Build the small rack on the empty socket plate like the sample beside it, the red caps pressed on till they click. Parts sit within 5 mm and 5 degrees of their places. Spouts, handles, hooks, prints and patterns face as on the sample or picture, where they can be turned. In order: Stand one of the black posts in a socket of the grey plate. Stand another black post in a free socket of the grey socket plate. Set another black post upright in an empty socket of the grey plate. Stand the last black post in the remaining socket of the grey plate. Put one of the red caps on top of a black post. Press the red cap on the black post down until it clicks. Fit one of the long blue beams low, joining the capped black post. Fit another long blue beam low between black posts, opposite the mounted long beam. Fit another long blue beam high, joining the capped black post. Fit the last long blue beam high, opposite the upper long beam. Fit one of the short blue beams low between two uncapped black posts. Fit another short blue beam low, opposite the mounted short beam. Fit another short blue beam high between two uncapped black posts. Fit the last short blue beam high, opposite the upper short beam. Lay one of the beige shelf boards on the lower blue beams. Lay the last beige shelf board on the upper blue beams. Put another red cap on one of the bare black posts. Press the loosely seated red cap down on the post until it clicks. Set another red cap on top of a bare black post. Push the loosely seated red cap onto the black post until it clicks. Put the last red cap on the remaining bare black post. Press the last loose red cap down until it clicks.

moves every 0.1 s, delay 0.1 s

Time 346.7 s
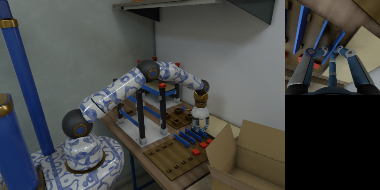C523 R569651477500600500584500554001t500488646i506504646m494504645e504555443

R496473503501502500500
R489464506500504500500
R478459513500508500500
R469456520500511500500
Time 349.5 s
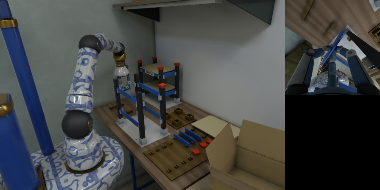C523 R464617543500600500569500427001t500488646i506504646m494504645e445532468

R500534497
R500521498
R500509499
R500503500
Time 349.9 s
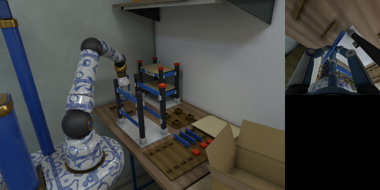C523 R464627542500600500569500427001t500488646i506504646m494504645e445534470

hold
hold
hold
R504499495
R507499490
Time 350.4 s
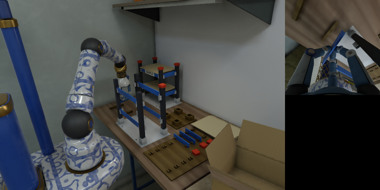C523 R465628541500600500569500427001t500488646i506504646m494504645e445534469

R510498485501500499500
R512498482
R513498480
R513498481
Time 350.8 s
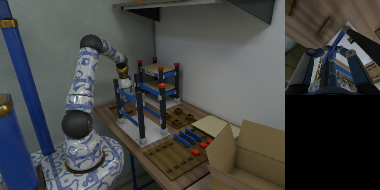C523 R469627534501600501569500427001t500488646i506504646m494504645e446529464

R509499485500502500500
R505499489500504500500
R503500493500509500500
R502501496500513500500
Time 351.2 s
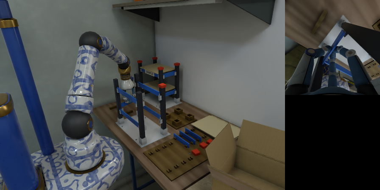C523 R472627529501600502564501423001t500488646i506504646m494504645e447526461

R502503498499512500500
R502506499499508500500
R501509499
R501510499
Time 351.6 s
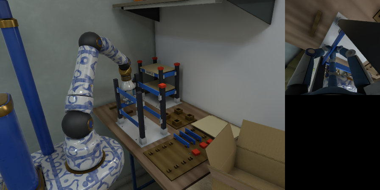C523 R473630528501600501554500416001t500488646i506504646m494504645e446527463

R500511499
R500511500501500500500
hold
R500502500
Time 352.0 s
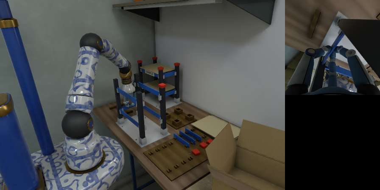C523 R473634528501600501554501416001t500488646i506504646m494504645e447529464

hold
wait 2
Rt500506497i492495495m507495496
Rt500501500i499500500m501500500
Rt500499500i501500500m499500500
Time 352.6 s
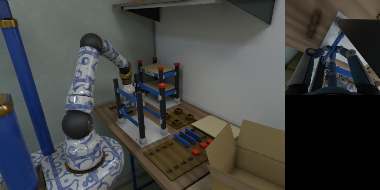C523 R473634528501600502554501416002t500488646i506504646m494504645e447529464

Rt500498500i501500500m499501500
Rt500498499i502500499m498501499
Rt500498499i502501499m498501499
Rt500496500i508504500m493503500
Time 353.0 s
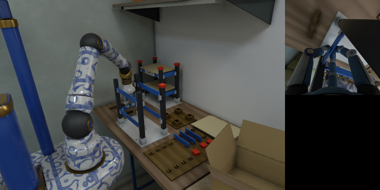C523 R473634528501600501554501416007t500485646i508506646m492506645e447529464

Ri509504500m493503501
Rt500499501i506502501
Rm498501501
Rm499500501
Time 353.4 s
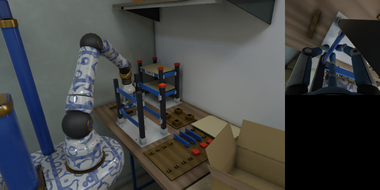C523 R473634528501600502554501416019t500483647i516509647m485509646e447529464

R500500500
Ri499500500
hold
hold
R500501500
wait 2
R501499499
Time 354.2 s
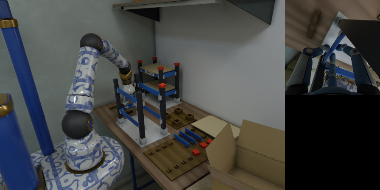C523 R473634529501600502554501416019t500483647i515509647m485509647e447529464

R501496499
R500490501
R498483503
R493481509
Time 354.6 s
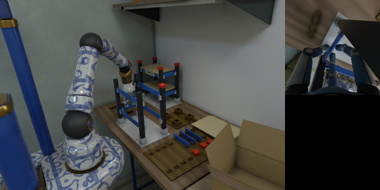C523 R473630529501600502554501416019t500483647i515509647m485509647e446528463

R487483519
R482484526
R482480528
R485469522500499500500t500498500i502501500m499501500
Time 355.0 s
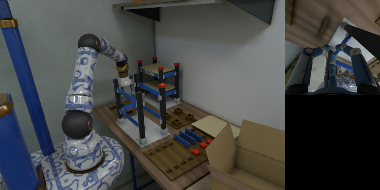C523 R466622539501600501554501416019t500483647i515509647m485509647e444530466

R489456514500498500500
R493445508500497500500
R495439506500496500500
R500440502500495500500
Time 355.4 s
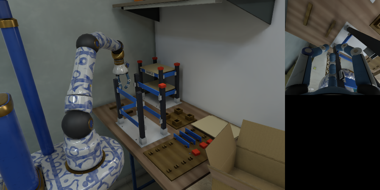C523 R463601543501600501557501418022t500481647i517510647m484510647e442529465

R507447497500493500500
R521458488500490500500
R535468479499486500500
R547478471499483501500
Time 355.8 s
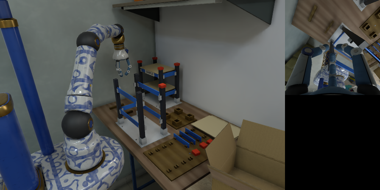C523 R471582538501600502569500427022t500481647i517510647m484510647e446526460

R554489467499482501500
R556498465500482500500
R556503465500483499500
R555506464499483499500
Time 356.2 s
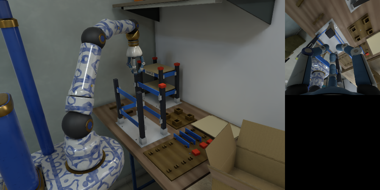C523 R493580524500600502585501447022t500481647i517510647m484510647e454521452

R555510465499483500500
R555512465499483500500
R555514465500483500500
R553517465500483500500
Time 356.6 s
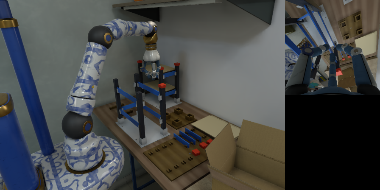C523 R516585508500600502595501470022t500481647i517510647m484510647e463521447

R552521465499482499500
R550524466499481499500
R548528467500481499500
R546533467500481500500
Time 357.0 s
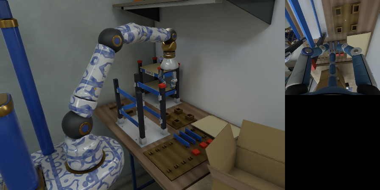C523 R540597492500600501600500500022t500481647i517510647m484510647e474525444

R543537468500481500500
R539543470500480499500
R533548472500480499500
R527553476500481499500
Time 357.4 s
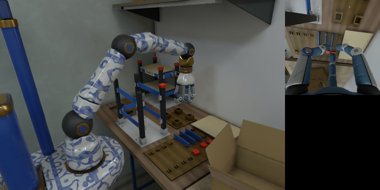C523 R554613480500600501597500525022t500481647i517510647m484510647e486532441

R521557479500482499500
R514555483500483499500
R507550488500486499500
R503539492500490499500
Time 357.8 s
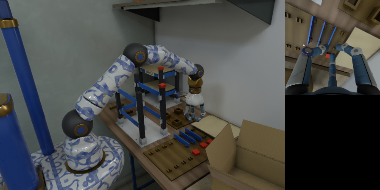C523 R561636473500600501588500548022t500481647i517510647m484510647e495540440

R501526496500494499500
R500513498500496499500
R499505499
R500501499500500500500
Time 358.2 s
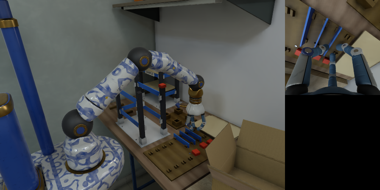C523 R561644472501600501584499554022t500481647i517510647m484510647e497542440

R500500500
hold
hold
hold
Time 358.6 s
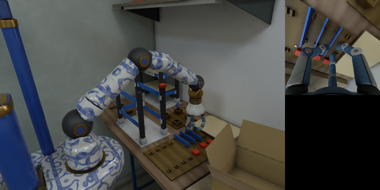C523 R561644472501600501585499553022t500481647i517510647m484510647e497542440

R500503500
R499508500
R498514500
R498517501
R498515501
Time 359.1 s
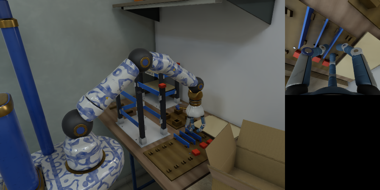C523 R561648472500600501585499553022t500481647i517510647m484510647e498545441

R499511500
R500505500
R500502500
hold
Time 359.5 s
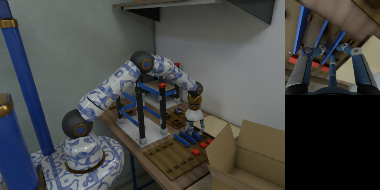C523 R560652472501600501585499553022t500481647i517510647m484510647e499546441

R499500500500501500500t500506500i495497500m504497500
hold
R500499500t500506500i495497500m505497500
Rt500506500i495497500m505497500
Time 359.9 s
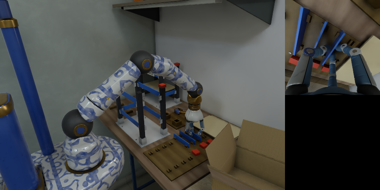C523 R560652472501600501585499553013t500486647i513508647m487508647e499546441

Rt500506500i495497500m505497500
Rt500501499i495497499m505497499
Ri499499499m506496499
Rt500502499i498498499
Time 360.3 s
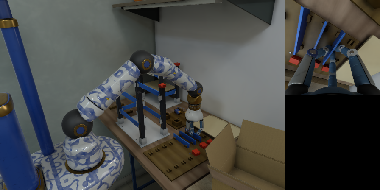C523 R560652472501600501585499553007t500487647i509506647m491506648e499546441

Rt500510497i493495496m507496496
Rt500515494i487492492m511493492
Rt500517491i483489489m515490488
Rm514489489
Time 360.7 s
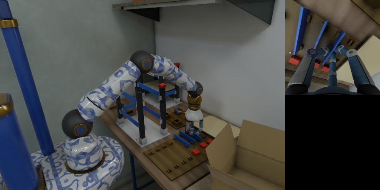C523 R560652472500600501585499553003t500490648i507505646m493505647e499546441

Ri486489490
hold
Rm513489490
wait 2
R500494500
R500487500500499500500
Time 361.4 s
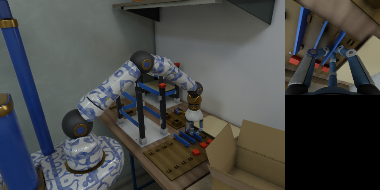C523 R560651472500600501585499553002t500490647i507505646m494505646e499545441

R497479499500496500500
R492475498500491500500i487488490m512488490
R484479496500483500500
R478485494500475500500
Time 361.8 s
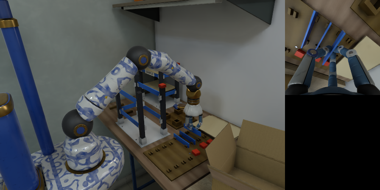C523 R557643471501600501577499564002t500490647i507505646m494505646e495539438

R474488493500470500500
R472488493500468500500
R471489493499468501500
R472489493499468501500i488488491m511487491
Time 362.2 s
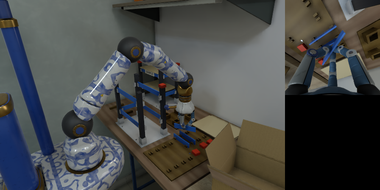C523 R545638468501600501541499591002t500490647i507505646m494505646e488529432

R472489493499468501500
R471489493500468501500
R471490493500468500500i485490490m515490490
R472490493500468500500
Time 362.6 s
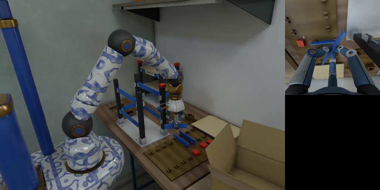C523 R533634466501600501494499600002t500490647i507505646m494505646e481522426

R472489493499468501500
R472489493499468501500
R473490493500469500500
R476490494500472500500
